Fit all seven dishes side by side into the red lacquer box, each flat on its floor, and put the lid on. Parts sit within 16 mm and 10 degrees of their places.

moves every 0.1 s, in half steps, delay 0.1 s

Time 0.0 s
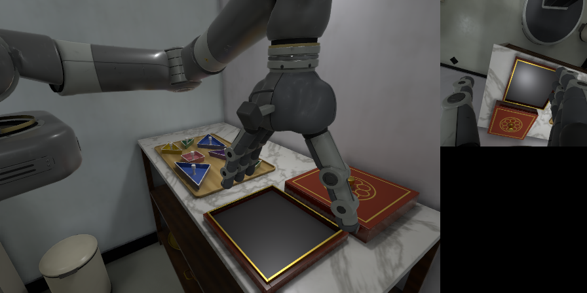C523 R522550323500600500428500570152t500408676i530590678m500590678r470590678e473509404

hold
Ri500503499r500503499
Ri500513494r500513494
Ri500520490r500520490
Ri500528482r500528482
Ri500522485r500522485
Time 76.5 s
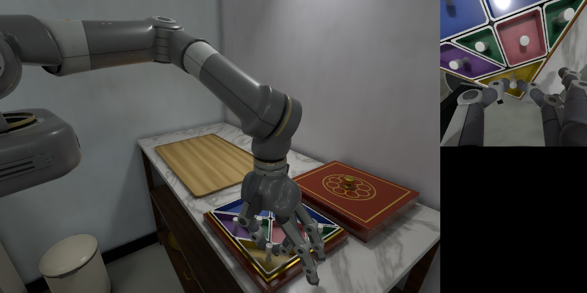C523 R522595340503600498583496444010t500481676i530595676m500515678r470595676e462490413

Rt500498500m500502500
R500500500t500497500m500503500
Rt500496500m500504500
Rt500492500i500515492m500509500r500513493
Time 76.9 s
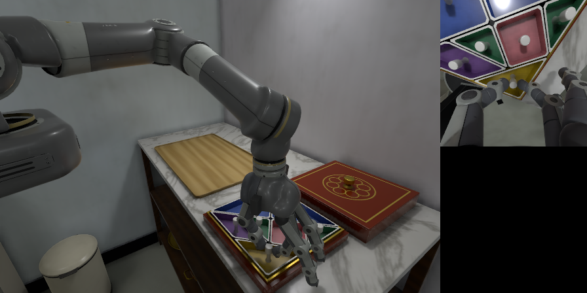C523 R522596340504600498583496444016t500479676i530595676m500518678r470595676e462491414

Rt500494500i500517491r500520489
Ri500520488
Ri500516489r500514491
Rt500496500i500513490m500503500r500512491
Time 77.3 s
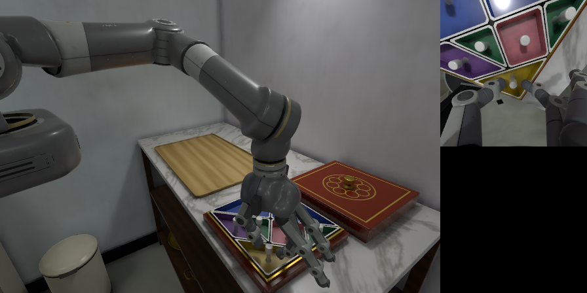C523 R522596340503600498583496444030t500472676i530613666m500526678r470613666e462491414

R500494500t500492500i500509493m500507500
R500484500t500493500r500506495
R503466503i500502498
R509452507i500501499
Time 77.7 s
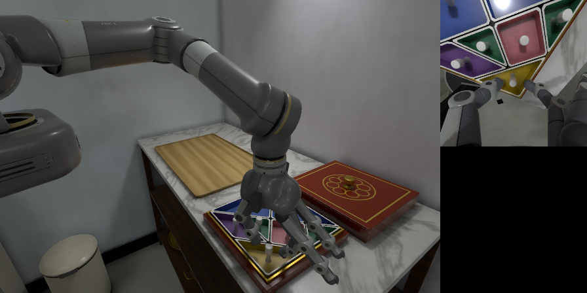C523 R522593340504600498583496444042t500466676i530624658m500532678r470623658e461490414

R520454518502500499500r500501499
R534464528502498499500i500503497e496482501
R553480542502498499500e497500503
R568494554503498497500e504512499
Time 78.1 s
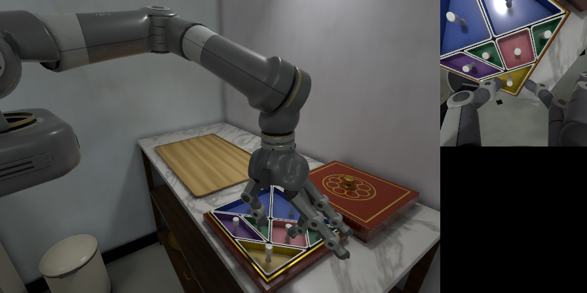C523 R528584345505600499583496444044t500465676i530623659m500533678r470624657e460484414

R576500563504498495500e507516498
R579500566504496495500e512514493
R579500566505496495500e517520490
R581500566505498495500
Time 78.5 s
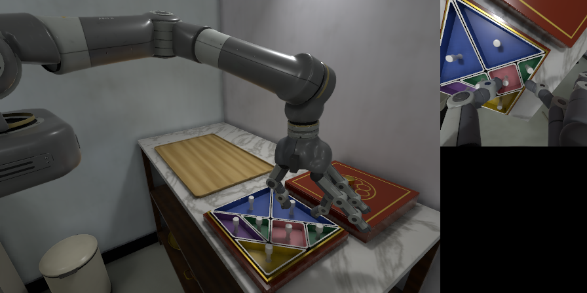C523 R545583359507600502584495446044t500465676i530622659m500533678r470625657e462487413

R581502566504498493500
R581502568504496493500
R579500566506496493500e529526479
R581500566
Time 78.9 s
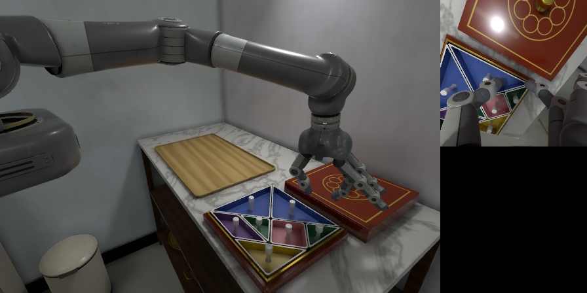C523 R564584374510599505585494448044t500465676i530622659m500533678r470625657e467491409

R581502566506498493500
R581500566506496493500
R576500563506496493500
R573500558506498493500
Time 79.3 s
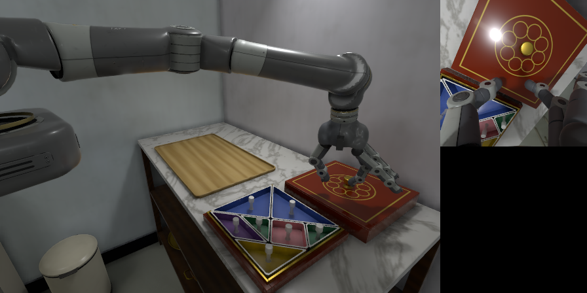C523 R582584389513599508586493450044t500465676i530622659m500533678r470625657e476496401

R559500548e536526454
R542502535504498495500e529526464
R526500520
R512500508
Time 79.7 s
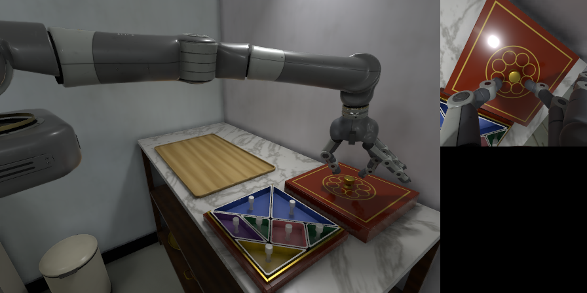C523 R593584399515598510587492451044t500465676i530622659m500533678r470625657e484502391

R505498504
hold
hold
hold
